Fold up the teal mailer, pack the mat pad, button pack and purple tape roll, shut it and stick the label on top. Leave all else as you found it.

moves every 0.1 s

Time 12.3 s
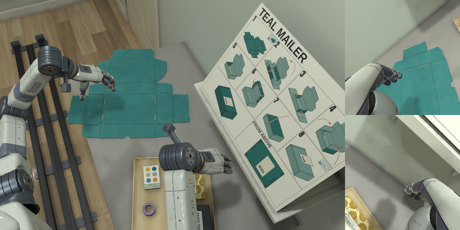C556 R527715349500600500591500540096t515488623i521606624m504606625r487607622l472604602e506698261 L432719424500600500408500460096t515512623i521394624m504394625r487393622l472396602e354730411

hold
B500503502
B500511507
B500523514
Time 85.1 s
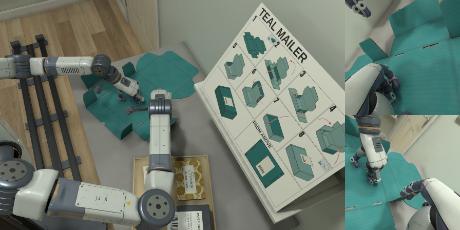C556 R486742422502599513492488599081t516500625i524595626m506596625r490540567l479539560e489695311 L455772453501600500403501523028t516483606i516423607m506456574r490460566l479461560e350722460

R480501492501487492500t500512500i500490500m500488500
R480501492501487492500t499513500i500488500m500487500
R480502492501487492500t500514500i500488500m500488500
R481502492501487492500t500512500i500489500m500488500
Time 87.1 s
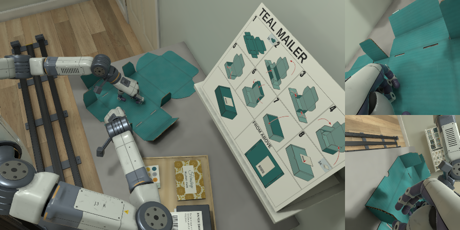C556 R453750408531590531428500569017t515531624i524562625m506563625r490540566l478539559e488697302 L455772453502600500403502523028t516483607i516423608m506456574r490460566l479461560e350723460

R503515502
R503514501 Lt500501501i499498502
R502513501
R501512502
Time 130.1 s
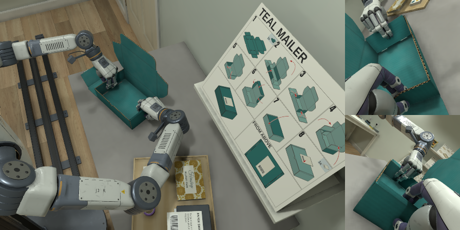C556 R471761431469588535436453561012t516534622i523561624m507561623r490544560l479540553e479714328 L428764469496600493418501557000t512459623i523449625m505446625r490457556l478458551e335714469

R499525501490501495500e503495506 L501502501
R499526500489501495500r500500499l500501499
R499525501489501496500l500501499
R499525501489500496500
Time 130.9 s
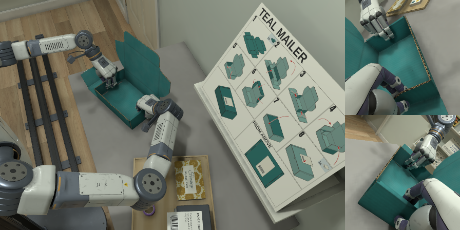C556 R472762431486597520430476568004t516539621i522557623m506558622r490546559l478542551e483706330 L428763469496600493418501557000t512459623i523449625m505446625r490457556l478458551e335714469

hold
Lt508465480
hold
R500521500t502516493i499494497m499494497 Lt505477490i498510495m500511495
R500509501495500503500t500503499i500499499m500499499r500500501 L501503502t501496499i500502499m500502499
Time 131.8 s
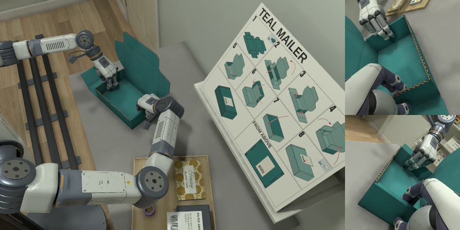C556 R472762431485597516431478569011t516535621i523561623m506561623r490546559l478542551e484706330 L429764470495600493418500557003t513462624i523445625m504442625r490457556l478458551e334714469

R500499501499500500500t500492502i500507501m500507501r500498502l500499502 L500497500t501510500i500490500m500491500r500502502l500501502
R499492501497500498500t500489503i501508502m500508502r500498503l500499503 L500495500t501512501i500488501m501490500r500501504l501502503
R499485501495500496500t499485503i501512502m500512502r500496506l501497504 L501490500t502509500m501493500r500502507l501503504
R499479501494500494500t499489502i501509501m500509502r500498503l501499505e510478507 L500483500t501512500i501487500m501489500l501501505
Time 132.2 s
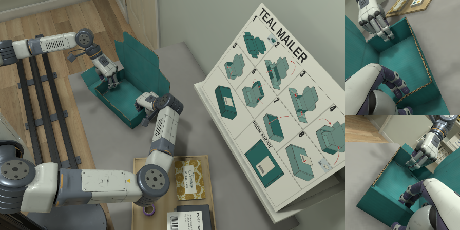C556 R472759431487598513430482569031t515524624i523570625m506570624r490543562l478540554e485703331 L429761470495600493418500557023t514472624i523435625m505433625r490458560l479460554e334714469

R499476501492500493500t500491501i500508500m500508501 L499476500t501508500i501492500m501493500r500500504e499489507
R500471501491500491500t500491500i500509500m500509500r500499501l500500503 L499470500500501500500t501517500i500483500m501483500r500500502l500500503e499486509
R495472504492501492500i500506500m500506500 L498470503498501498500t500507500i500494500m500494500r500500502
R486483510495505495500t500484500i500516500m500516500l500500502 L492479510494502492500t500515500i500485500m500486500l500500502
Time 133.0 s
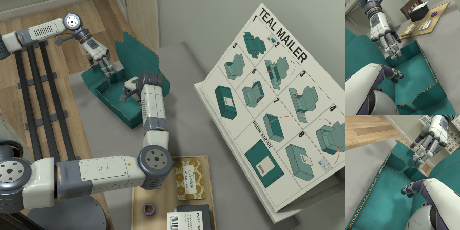C556 R462746438500600500439500579096t515489624i524603625m506606625r490540566l478539559e487691340 L423746477515597479424525560096t515510624i524395625m506395626r490460566l478461560e326710471

R474499518500510500500 L484494520490504484500
R474499519500510500500 L484495519489504484500
R476501518501510500500 L484496519489503485500
R478504516501508501500e494500514 L485498519490503485500
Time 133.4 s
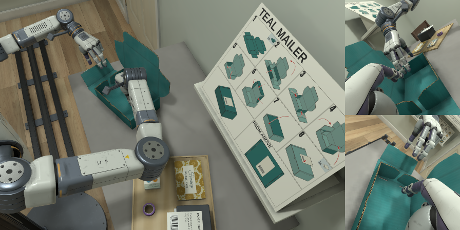C556 R451746446500600500451500587096t515488623i524604625m506606625r490540566l478539559e485691346 L417743484535586464435550558096t515512623i524396625m506394625r490460566l478461560e323713469

R483510511500506501500 L486504517490503485500
R490517507500504500500 L488517513489502486500
R494523504500503500500 L492523509490501489500
R498527502 L496516504
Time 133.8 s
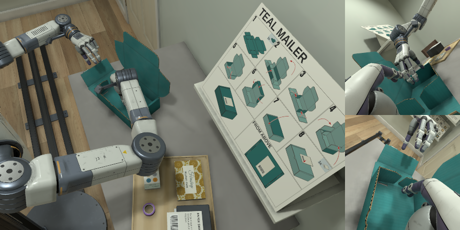C556 R446752449499600500457499590096t515488623i524604625m506606625r490540566l478539559e482694350 L413747489550572451449570550096t515512623i524396625m506394625r490460566l478461560e329717467

R500529501
R500529499
R500526499 L500500500500500500500
R500522500
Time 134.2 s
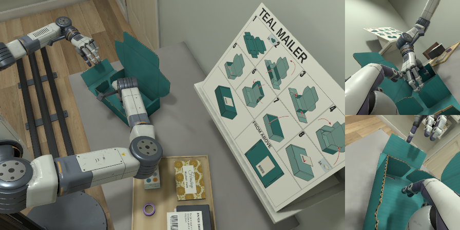C556 R446763449499600500457499590096t515488623i524604625m506606625r490540566l478539559e480700351 L412748489551570450450571550096t515512623i524396625m506394625r490460566l478461560e330717466

R500518500
R500513500
R500512500
R500513499
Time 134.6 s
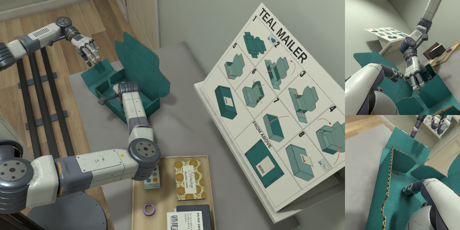C556 R446768450499600502457498590096t515488623i524604625m507605625r490540566l478539559e478702351 L412748489551570450450571550096t515512623i524396625m506394625r490460566l478461560e330717466

R500515499e498503502
R500515499
Rm500502501
R501515498t501503501m500503502
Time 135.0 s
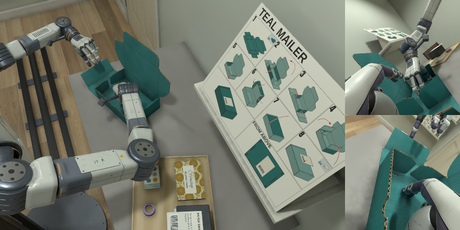C556 R446768450499600504458497590096t515485622i524604625m506604624r490540566l478539559e478702351 L412748489551570450450571550096t515512623i524396625m506394625r490460566l478461560e330717466

Rm500504502
hold
Rt501504501m499505501
Rm499505501 L501502504
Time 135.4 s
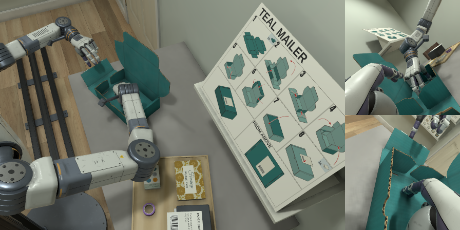C556 R446768450499600504457496590096t515486622i524604625m507604625r490540566l478539559e478702350 L412748489551570451450571550096t515512623i524396625m506394625r490460566l478461560e330717466

Rt501505501
Rt501505502m499506501 L502502504
hold
Rt501505502m499506501
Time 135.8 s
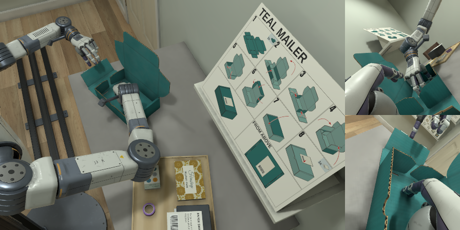C556 R446768450499600504457496590096t515487623i524604625m507605625r490540566l478539559e478702350 L412748489551570451450571550096t515512623i524396625m506394625r490460566l478461560e331717467

Rt501505502
Rm499507501
hold
Rt501505501m499507500
hold
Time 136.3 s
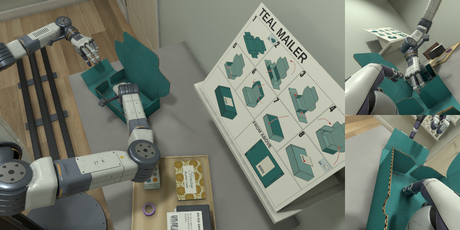C556 R446768449499600504457496590096t515487623i524604625m507605626r490540566l478539559e479702350 L412748489551570451450571550096t515512623i524396625m506394625r490460566l478461560e331717467

Rm499507499
Rt501506502
Rm499508500
hold
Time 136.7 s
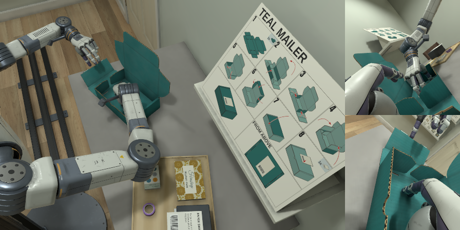C556 R446768449499600504457496590096t515487623i524604625m507606625r490540566l478539559e478702350 L412748489551570451450571550096t515512623i524396625m506394625r490460566l478461560e331717467

hold
hold
Rt501506501m498508499
hold
Rt501505500
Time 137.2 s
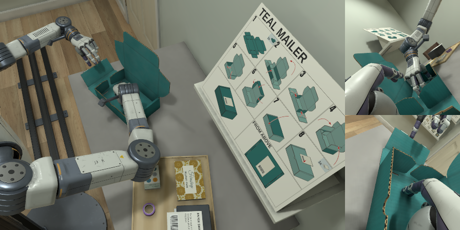C556 R446768450499600503457497590096t515487622i524604625m506609625r490540566l478539559e478702351 L412748489551570451450571550096t515512623i524396625m506394625r490460566l478461560e331717467

R500515499m499504500
hold
R500515500498500500500m499501501
hold
Rm499500501
Rm500499501
Rm500498501
hold
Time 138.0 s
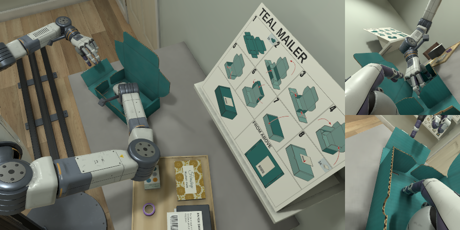C556 R446768450500600503457497590096t516486622i524605625m506610624r490540566l478539559e478702351 L412748489551570451450571550096t515512623i524396625m506394625r490460566l478461560e331717467

Rm499497502
Rm499496502
hold
Rm500495502
Rm500494502
hold
Rm500493502
Rt500506502
Rm500492503
R500515498m500492503 L501502502
Rm500492503
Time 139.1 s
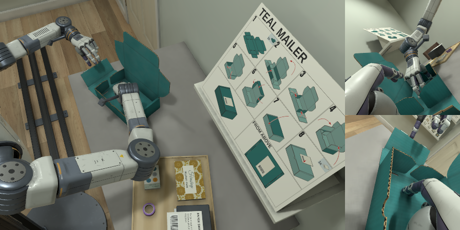C556 R446768450500600504457496590096t515485621i524605625m506608625r490540566l478539559e478702351 L412748490551570450450571550096t515512623i524396625m506394625r490460566l478461560e331717467

Rt500508502
Rt499507501m500492502
Rm500491502
hold
Rm500490502
hold
Rm500489503
hold
Rm500488503
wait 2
Rm500487503
hold
Rm500487502
Rm500487502
Rm500486502
hold
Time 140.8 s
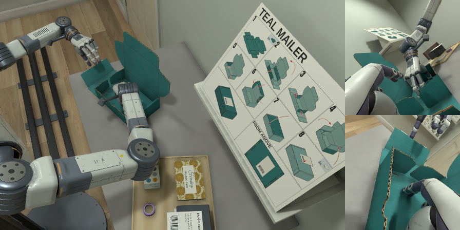C556 R446768450500600504457497590096t515486621i524605625m506607625r490540566l478539559e478702351 L412748490551570450450571550096t515512623i524396625m506394625r490460566l478461560e331717467

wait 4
Rm501486503
hold
Rm501485503
Rm501485502
hold
hold
hold
Rm500485502
hold
Rm500484502
hold
Rt499506502
hold
hold
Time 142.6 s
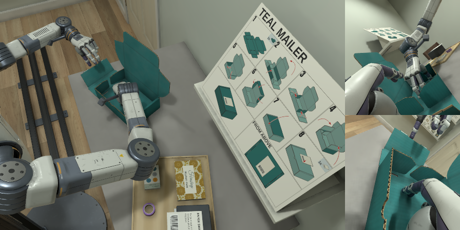C556 R445768451499600504457496590096t515485621i524605625m506606625r490540566l478539559e478702351 L412748490551570450450571550096t515512623i524396625m506394625r490460566l478461560e331717467

Rm501485503 L507510496
L512518491
L515522488
Rt499507501 L515520489
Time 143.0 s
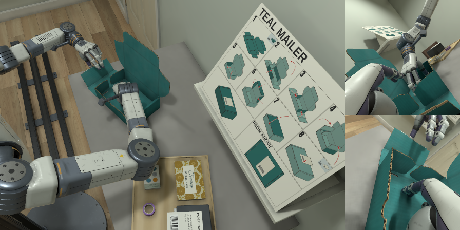C556 R446768450499600504458496590096t515486622i524605625m506606625r490540566l478539559e478702351 L416754486551570450450571550096t515512623i524396625m506394625r490460566l478461560e333719465

L515516488
Rm501485502 L514511489e504503497
L512506490
L510504492
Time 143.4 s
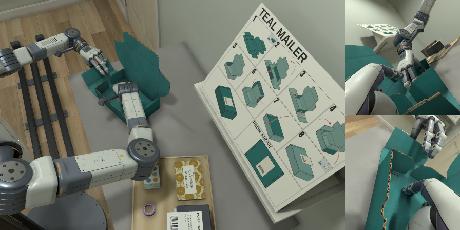C556 R446768450500600504458496590096t515486622i524605625m506607625r490540566l478539559e478702351 L421758481551570450450571550096t515512623i524396625m506394625r490460566l478461560e335721463

L509503493
L508502495t501500500
Lt501498501
L504503499t501496502
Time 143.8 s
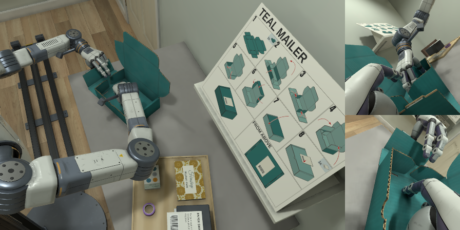C556 R446768450500600504458496590096t515486622i524605625m506606625r490540566l478539559e478702351 L423758479551571451450571550096t515517621i524396625m506394625r490460566l478461560e335722462

Lt501494502
Lt501493502
Lt501492502
hold
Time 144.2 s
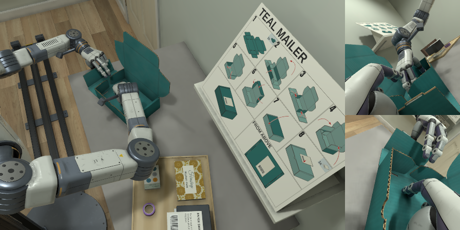C556 R446768450500600504458496590096t515486622i524605625m506606625r490540566l478539559e478702351 L423758480550571451450570550096t515515622i524396625m506394625r490460566l478461560e335722462

Lt500492502
L504499499498501499500t500493502
L504496498497501498500t500493502
L505492498t500494501
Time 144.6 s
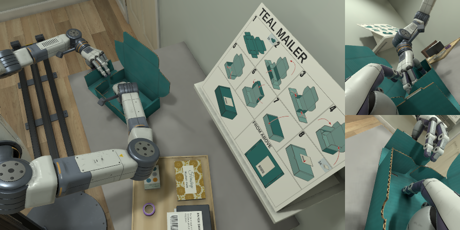C556 R446768450500600504458496590096t515486622i524605625m506606625r490540566l478539559e478702351 L423757479551570450451571550096t515515622i524396625m506394625r490460566l478461560e336722463

Rm501486502 L505491498498500498500
L505490497497500498500
L506489496497500497500t500495501
L507487495497500497500
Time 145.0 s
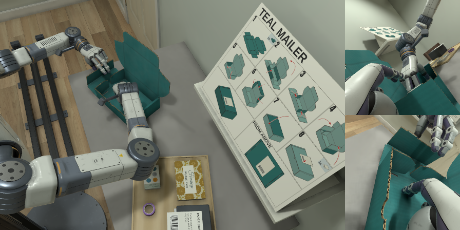C556 R446768450500600504458496590096t515486622i524605625m506606625r490540566l478539559e478702351 L424752479552568449452573548096t515513622i524396625m506394625r490460566l478461560e334722462

L509485494497500497500
L510484493496500497500
Rt500506501 L511484491496500497500
L513484489496500497500
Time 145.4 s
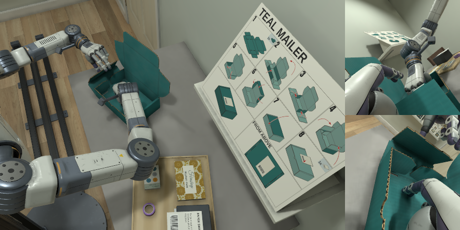C556 R446768450500600504458497590096t515486622i524605625m506606625r490540566l478539559e478702351 L427744476554565447454576546096t515512622i524396625m506394625r490460566l478461560e333722462

L515484488496501496500
L517485486496500496500
L517487486496500496500
L511493491
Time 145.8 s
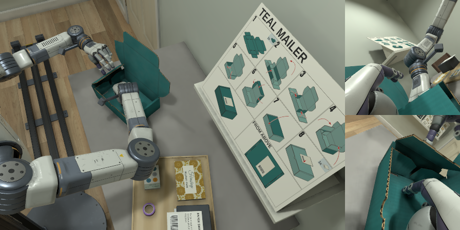C556 R446768450500600504457497590096t515487622i524605625m507607625r490540566l478539559e478702351 L432738470557560444458580543096t515510623i524396625m506394625r490460566l478461560e335724460

L506498497
hold
Rm500486503
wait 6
Rm500486502
hold
hold
Lt501498501
hold
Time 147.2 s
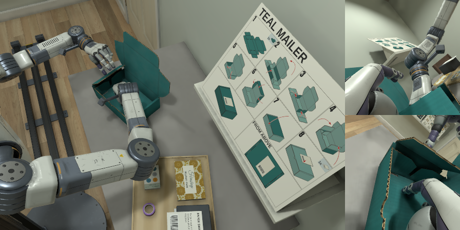C556 R446768450500600504457496590096t515487622i524605625m506607625r490540566l478539559e478702351 L433737469557560444458580542096t515509623i524396625m506394625r490460566l478461560e335725460

Lt501498500
Rm501485502 Lt501499500
hold
L498504506t500483503i500512501m500512500e497497503
L490508513500500501500t499482502
L484511519i500511500m500511500
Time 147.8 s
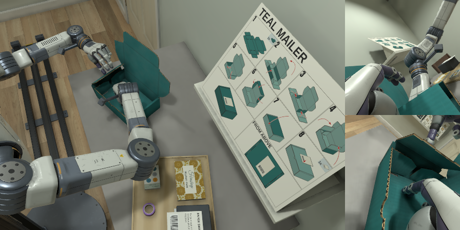C556 R446768450500600504457496590096t515487622i524605625m506607625r490540566l478539559e478702351 L430739472557560444457580543074t515495625i524407626m506405625r490460566l478461560e334724461

L482511521501500501500t500492499i500509499m500512500
L482509522502500502500t500493499i500510499m500512500
L481507522502500503500t500492500i500511500m500512500
L480506522502500503500t500490500i500512500m500512500
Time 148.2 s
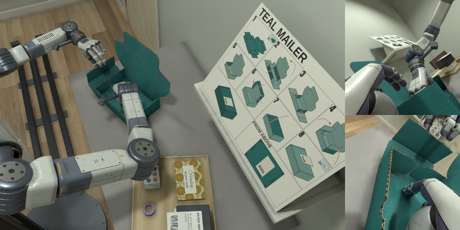C556 R446768450500600504457496590096t515487622i524605625m506606625r490540566l478539559e478702351 L422742481555563446455578545052t515486625i524420625m506419626r490460566l478461560e332721463

L481505522502500503500t500490500i500512500m500512500
L483505521502500502500t500498500i500502500m500502500
Rm500485501 L485506519502500502500t501485497i499508499m500508498r500500498l500500498
L489508513502500502500t500498499i500502500m500503499r500500501l501500500
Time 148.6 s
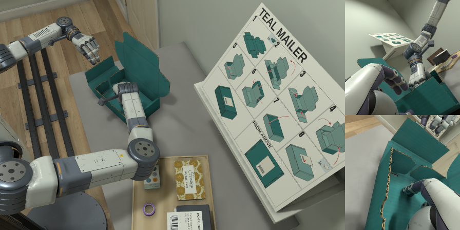C556 R446768450500600504457497590096t515487622i524605625m506606625r490540566l478539559e478702351 L414744488554566448453575547030t515474624i523429625m506429625r490460565l478461559e331718466

L494510508501500502500t501484496i499510498m500510497r500500499l501500498
L498512505t500504501i501499500m500499501r500500501l500500501
Rm501486502 L500512504501500501500t500493499i500504500m500503500r500500499l500500499
L500512503t499508502i501496501m500496502r500500501l500500501
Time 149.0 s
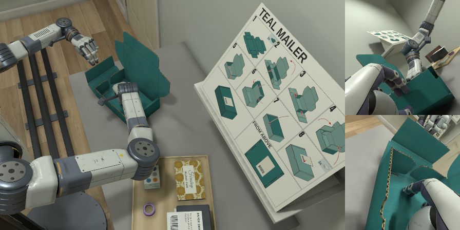C556 R446768450500600503457497590096t515487622i524605625m506605625r490540566l478539559e478702351 L413748490553568449452574548022t515469623i523433625m506432624r490460565l479461559e332718466

Rm501487503 L500512503501500501500
L500512503501500502500
Rt500505502 L500512503
L499512503
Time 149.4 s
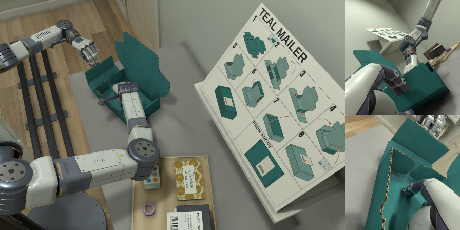C556 R446768450500600504457496590096t515486622i524605625m506605625r490540566l478539559e478702351 L412753490552569449451572549032t515476624i524430625m506429625r490460566l479461559e334718466

L499512503500500501500
Rt501506501m500489502 L499512503501500501500
L500512503501500501500
L501509503
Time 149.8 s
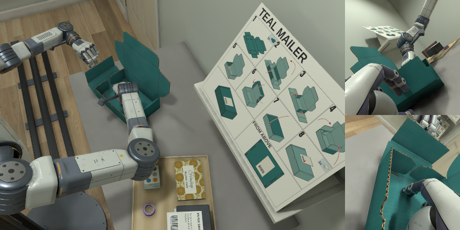C556 R446768450500600504457497590096t515487622i524605625m506606625r490540566l478539559e478702351 L411757491551570450450571549032t515476624i524430625m506429625r490460566l479461559e336718466

Rt501506502 L501505503
Rm500489503 L501503502
hold
Lt501496500i500501500m500502500
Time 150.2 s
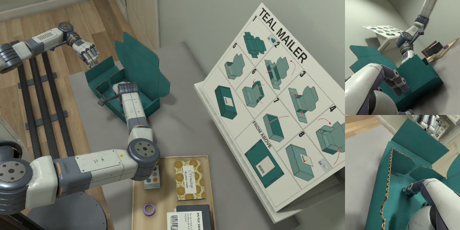C556 R446768450500600504457496590096t515487622i524605625m506605626r490540566l478539559e478702351 L411757491551570450450571549032t515476624i524430625m506429625r490460566l479461559e337718466

Rt501505501m500490502 Lt501487497i499505499m500506498r500500498l500500498
Rt501505501m500491502 Lt501495499i500502500m500503499r499500500l501500500
Lt501488497i499506499m500506498r500499498l500500498
L504502499t499507502i500499501m500498501r500500501l500500501e498498501
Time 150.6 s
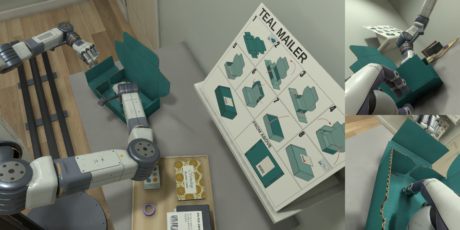C556 R446768450500600504457496590096t515487622i524605625m506605626r490540566l478539559e478702351 L411757491551570450450571549015t516465622i523435625m506435624r490460564l479461558e337718466

L509502494m500498501
L514499489t499509502
Rm501491502 L516494486
L517490486
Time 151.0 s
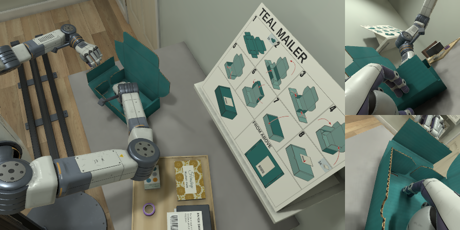C556 R446768450500600504457496590096t515487622i524605625m506606626r490540566l478539559e478702351 L416756486551570450450571550027t515474624i523432626m506432625r490460566l479461559e335719465

Rm500492501 L517489486
Rm500492501 L519489485500500500500
L520492484
L520495483i501499500
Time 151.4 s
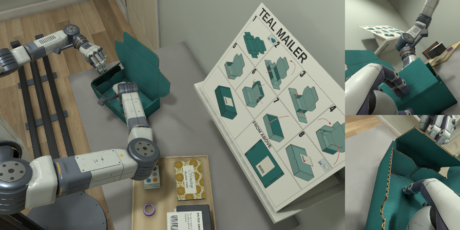C556 R446768450500600503457497590096t515487622i524605625m506606625r490540566l478539559e478702351 L423751479551570450450571550027t515474624i523433625m506432625r490460566l479461559e333721463

L519497483
L517501485502500503500i501498500
Rm500492502 L515505488507500508500
L513508490511500511500e496493506
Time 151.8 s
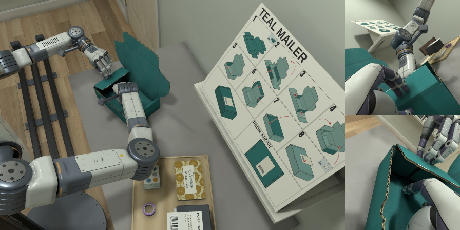C556 R446768450500600503457497590096t515487622i524605625m506606625r490540566l478539559e478702351 L429751473546577455446564554028t515474624i524432625m506432625r490460566l479461559e334722462

Rm501493502 L511510492512500512500
L508510495509500510500i499501500
L506512497505500506500m500498502
Lm500497503
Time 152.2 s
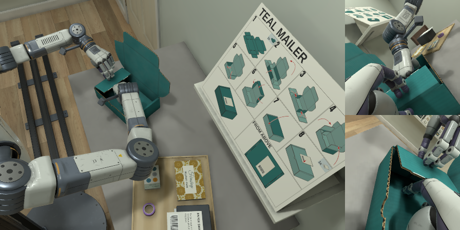C556 R446768450500600503458497591096t515488622i524604625m506607625r490540566l478539559e478702351 L430751472538585463440553560026t515474624i524433625m506435623r490460566l479461559e333719465

Ri500503499 Lm501496503
Rt502504501m500492503 Lm501495504
Li499499501m501494504
Rm500491503
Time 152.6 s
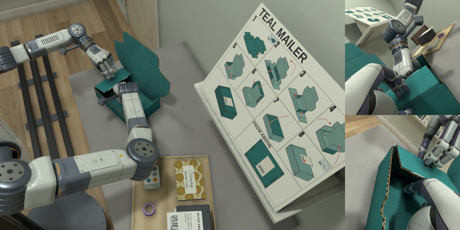C556 R446768450500600503458497591096t515489622i523607624m507607625r490540566l478539559e478702351 L431751472539585463440553560026t515474624i524432625m507435623r490460566l479461559e333719465

Lm500493505
Rm500491502 Lm500492505
Lm500491505
hold
Rt503504501 Lm500490505
Ri501500500
Lm500489506
Lm500488506
Rm500490502
Ri500499500 Lm500487506
Rm500490501
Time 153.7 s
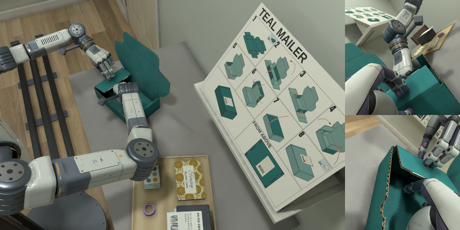C556 R446768450499600503458497591096t515489622i524605624m507607625r490540566l478539559e478702351 L430751472539585464440553560026t515474624i523432626m506435624r490460566l479461559e333719465

Lm500486506
Rt503504501i500501500 Li501500500
Rt503503501i500502500 Lm500485506
Rm499489502
Li500501500m500485506
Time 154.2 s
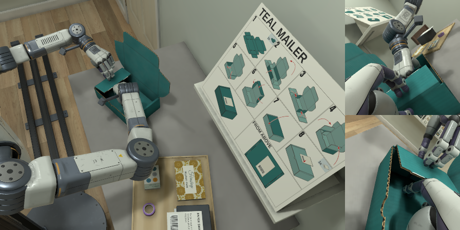C556 R446768450499600503458497591096t515489622i524605625m506607625r490540566l478539559e478702351 L431751472539585464440553560028t515474624i524431626m506433625r490460566l479461559e333719465

Lm500485506
Rt504503501
Ri500502499
hold
Ri500503499m500489502 Li499502500
Rm500488502 Li499502499
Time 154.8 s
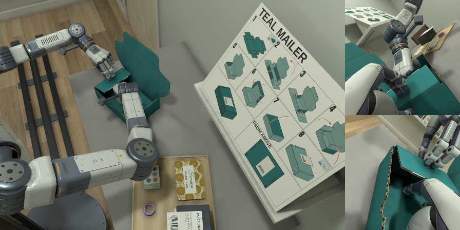C556 R446768450499600503458497590096t515489623i523604625m506607625r490540566l478539559e478702351 L431751472539585464440553560028t515474624i524431626m506431625r490460566l479461559e333719465

Ri501504498 Lm500487505
Lm500488505
R501514498t501520503i500488501m500484500 L504512498
R501510498t501519502i500488501m500486500 L503509498
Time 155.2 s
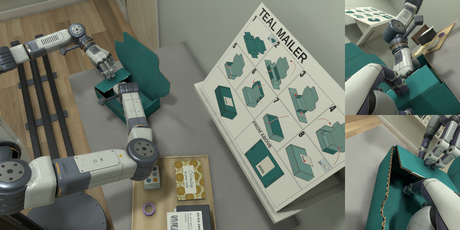C556 R446768450499600503457497590096t515489623i524603625m506607625r490540566l478539559e478702351 L431751472539585464440553560028t515474624i523433625m506429626r490460566l479461559e333719465

R502506498t500518502i500489500 L502505499m500490504
R502503499t500517501i500489500m500486501 L502502500i500499500m500493503
R503501498t500515501i500488500m500486501 L500499501m500499501
R505501497t500514501i500489500m500487501 Lm500509497
